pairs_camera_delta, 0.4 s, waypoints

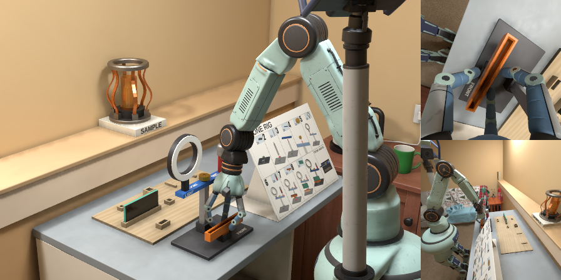R 37 237 1669, -15 97 19, -79 -23 57, 44, tips 0 -31 146, 26 15 146, -26 15 147. Base. Camera 1719, 1 -94 -34

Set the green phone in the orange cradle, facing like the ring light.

position x=+42 y=-130 z=-40 rotation rx=+6.3 ry=-15.6 rz=-7.0 grip=+4 thumb thumb_x=+0 thumb_y=-2 thumb_z=+1 index index_x=+2 index_y=+1 index_z=+1 middle middle_x=-2 middle_y=+1 middle_z=+0
